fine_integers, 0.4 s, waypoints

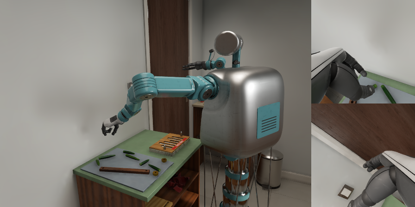R 463 -28 507, 37 93 -3, 90 -37 -23, 96, tips 15 -12 123, 21 106 124, 4 106 125. L 400 581 181, 46 -1 -89, -21 -97 -9, 14, tips 15 -26 124, 16 -67 126, 6 -44 74. Base. Camera -719 957 615, 83 -51 -23, -53 -85 -4
46344,-2810,50701,-15765,-8176,-13044,9600,1502,-1202,12308,2122,10562,12425,404,10632,12533,39978,58107,18121,-29905,3517,-7401,1444,1513,-2593,12417,1550,-6713,12560,625,-4361,7417,0,0,0

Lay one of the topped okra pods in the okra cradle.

46343,-2818,50685,-15764,-8175,-13045,9600,1500,-1198,12309,2123,10560,12426,403,10630,12534,33907,60928,15018,-31000,1725,-5550,1496,1571,-2530,12419,1537,-6748,12565,621,-4356,7421,-18,-12,1
